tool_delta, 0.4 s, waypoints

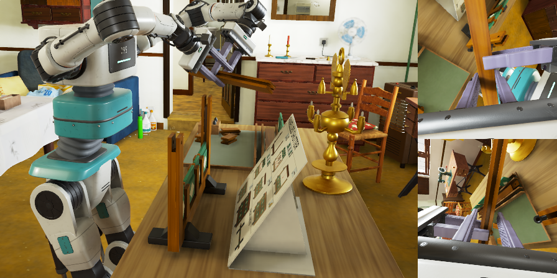R 56 214 1416, 62 60 51, -46 80 -38, 48. L 37 217 1454, -46 80 -37, -62 -59 -51, 35. Base. Camera 546, 1 29 96, 100 -3 0

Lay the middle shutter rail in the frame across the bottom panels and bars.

R499500507501500501460 L500501500500500500465 B500500500
